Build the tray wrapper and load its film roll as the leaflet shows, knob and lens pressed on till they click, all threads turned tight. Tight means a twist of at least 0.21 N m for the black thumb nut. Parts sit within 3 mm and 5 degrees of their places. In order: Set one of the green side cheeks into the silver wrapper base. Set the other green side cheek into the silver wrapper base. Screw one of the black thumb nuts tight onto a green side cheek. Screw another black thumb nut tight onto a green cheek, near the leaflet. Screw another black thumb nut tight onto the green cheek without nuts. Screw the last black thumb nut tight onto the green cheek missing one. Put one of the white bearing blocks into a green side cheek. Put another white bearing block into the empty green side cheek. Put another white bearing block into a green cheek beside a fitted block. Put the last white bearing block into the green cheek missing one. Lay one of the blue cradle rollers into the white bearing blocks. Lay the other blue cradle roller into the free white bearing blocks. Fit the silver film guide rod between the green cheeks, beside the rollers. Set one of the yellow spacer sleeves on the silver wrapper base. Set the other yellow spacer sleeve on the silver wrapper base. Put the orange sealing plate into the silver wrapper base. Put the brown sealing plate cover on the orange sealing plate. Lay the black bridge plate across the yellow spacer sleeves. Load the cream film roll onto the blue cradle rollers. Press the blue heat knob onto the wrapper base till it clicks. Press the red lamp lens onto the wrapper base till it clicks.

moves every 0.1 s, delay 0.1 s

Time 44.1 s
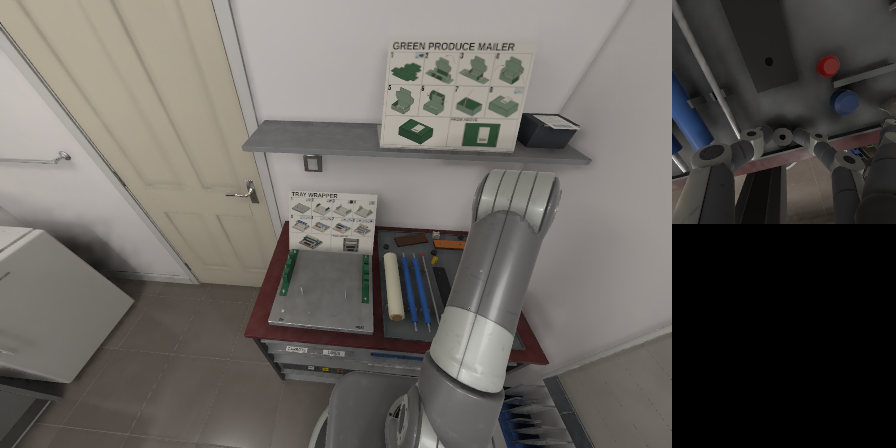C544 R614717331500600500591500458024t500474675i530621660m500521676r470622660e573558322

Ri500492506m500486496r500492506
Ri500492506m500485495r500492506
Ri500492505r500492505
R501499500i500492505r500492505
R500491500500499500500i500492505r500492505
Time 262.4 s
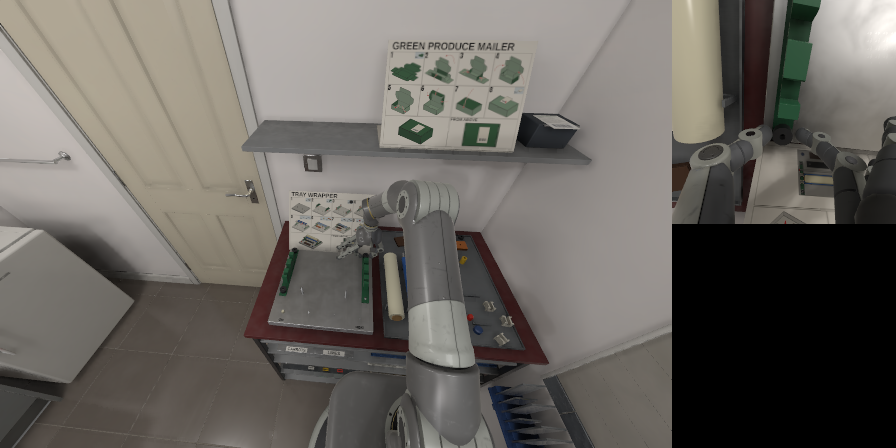C544 R536707414498600498400498494031t500472676i530625657m500526678r470625657e548575340

R500500499501463500500
R500500500501472501500
R500500500500484501500
R500500500500493500500
hold
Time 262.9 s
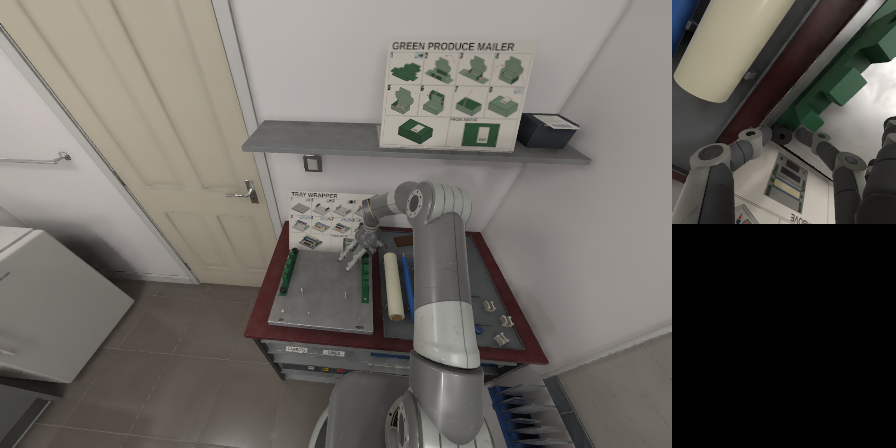C544 R536707414498600498416497445031t500472676i530625657m500526678r470625657e553576340

R499500500500500500500
Rm500497500
Rm500495500
Rm500495500
Rm500494500
Rt500502500m500497499
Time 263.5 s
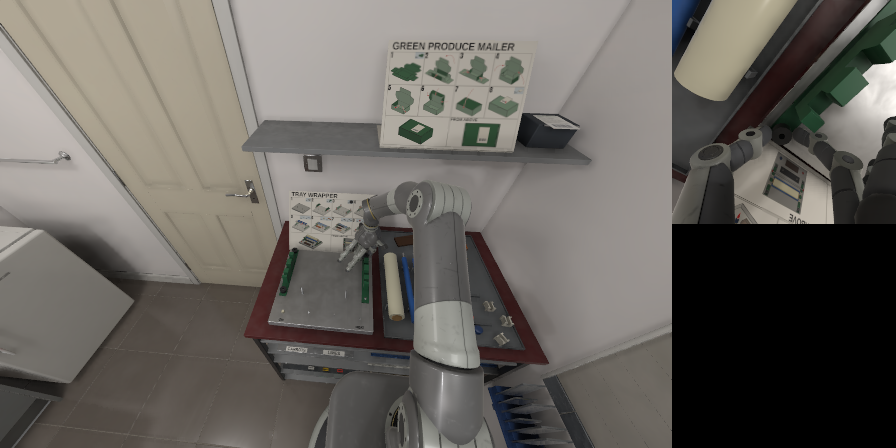C544 R536708414498600499417498445026t500472676i530625657m500522678r470625657e554576340

Rt500509497i500496503m500488495r500498502
Rt500518494i500493506m500476489r500494505
Rt500524490i500492506m500467483r500491508
R500499500500501500500t500523491i500492506m500468484r500492506
R500499500500513500500t500524491i500492506m500468484r500492506
R499499500500529500500t500523491i500492505r500492506
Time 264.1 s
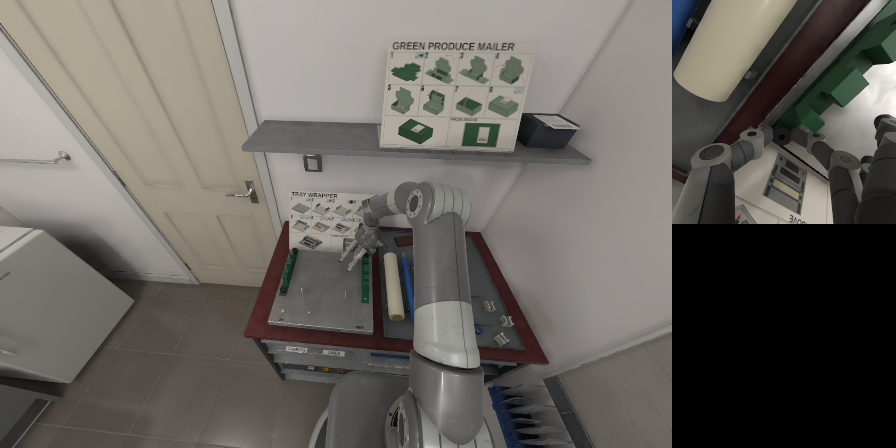C544 R536708414498600498416498445021t500474675i530616664m500518677r470617664e553576340

R500499501499536499500t500519493i500492505m500473488r500492505
R499499502499538499500t500517494i500492505m500474488r500492505
R500499502500538499500t500519493i500492505m500471486
R500499500500537500500t500521492i500492505m500469485r500493504
R500499499499529500500t500522491i500491504m500467484
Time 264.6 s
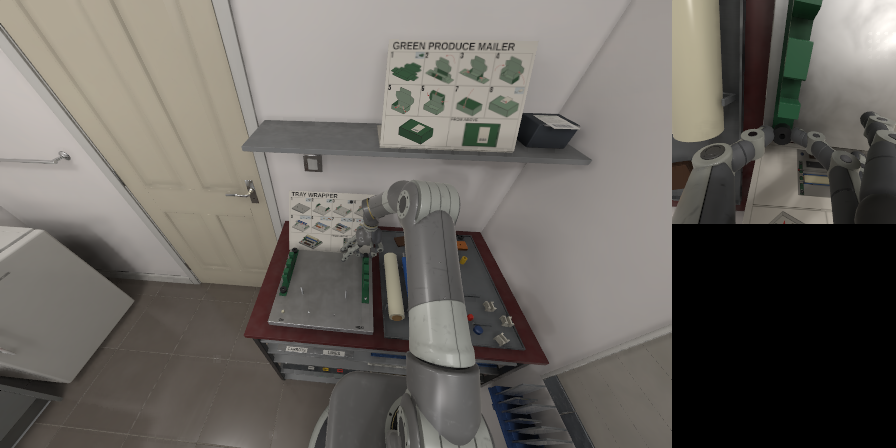C544 R536708414498600499400499507020t500475675i530604671m500518677r470605671e547575340

R500500499499518500500i500493503m500468484
R501500501500509499500r500497501
hold
Rr500498501
Rr500496501
